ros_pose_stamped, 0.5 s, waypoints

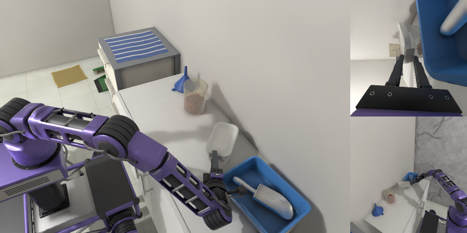R 586 -267 67, 51 83 -22, -13 -19 -97, 27. Camera 223 -680 799, 31 64 -70, 90 -44 1
pose: {position: {x: 0.5860, y: -0.2671, z: 0.0671}, orientation: {x: -0.752, y: 0.218, z: -0.167, w: 0.600}}
gripper: {position: 0.0266}

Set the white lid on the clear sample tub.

pose: {position: {x: 0.5949, y: -0.2670, z: 0.0651}, orientation: {x: -0.752, y: 0.222, z: -0.155, w: 0.601}}
gripper: {position: 0.0000}
